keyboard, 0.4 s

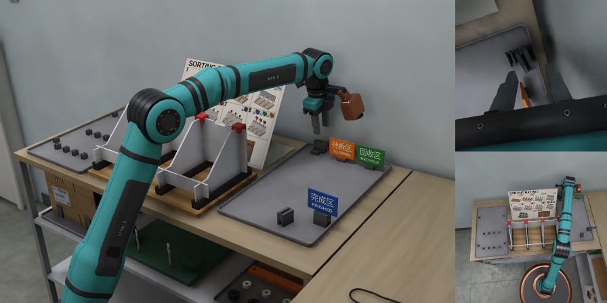R 265 731 1640, 12 98 13, 65 -18 74, 41. Base. Camera 827, -2 44 90, 100 5 0

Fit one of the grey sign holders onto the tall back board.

> f45 w1
